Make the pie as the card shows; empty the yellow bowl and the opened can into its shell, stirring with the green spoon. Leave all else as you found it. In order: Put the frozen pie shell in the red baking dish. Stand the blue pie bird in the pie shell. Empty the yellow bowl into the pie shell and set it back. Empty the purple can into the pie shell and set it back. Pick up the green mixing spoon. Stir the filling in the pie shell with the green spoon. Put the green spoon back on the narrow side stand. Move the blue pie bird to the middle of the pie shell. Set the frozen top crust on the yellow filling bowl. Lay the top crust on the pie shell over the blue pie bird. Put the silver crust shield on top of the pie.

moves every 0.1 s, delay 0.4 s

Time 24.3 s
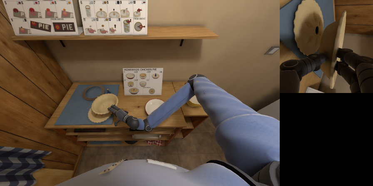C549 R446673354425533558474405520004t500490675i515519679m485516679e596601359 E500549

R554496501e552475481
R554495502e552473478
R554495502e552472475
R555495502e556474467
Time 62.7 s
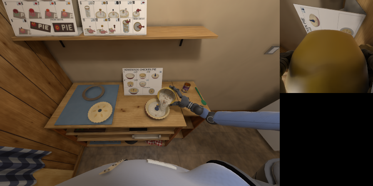C549 R564665390428508569491597479143t500422677i515582677m485592676e685577282 E500549

R495497489514500495500e496509506
R495497489515500494500
R494497489515500494500
R493497488515500494500
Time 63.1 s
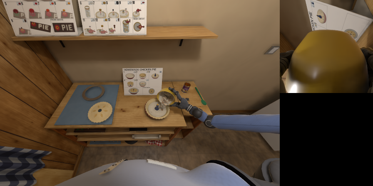C549 R563664386429501570500600499142t500422677i515582677m485592676e684582283 E500549

R493497487515500494500
R494497488515500495500
R494498488515500495500
R493498488515500494500
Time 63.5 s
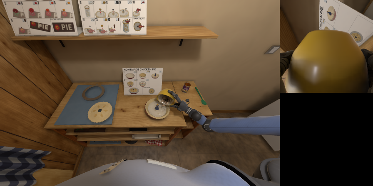C549 R561663382428492569509597520142t500422677i515581677m485592676e682586285 E500549

R493498488515500494500e494509507
R494500487515499494500
R494500488515500494500
R494500489514500494500
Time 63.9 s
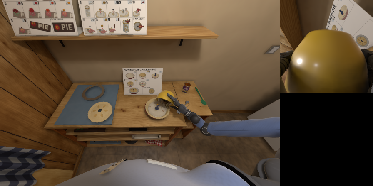C549 R559663377427484567517590541142t500422677i515581677m485592676e680590287 E500549

R495500490512500495500
R497500493508500497500
R497499496504500499500
hold
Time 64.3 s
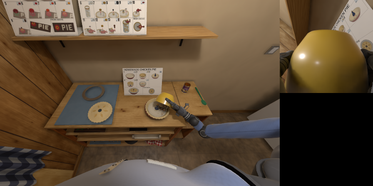C549 R557664372425477562525577559142t500422677i515581677m485592676e678594289 E500549

R498498499501499500500
hold
hold
hold
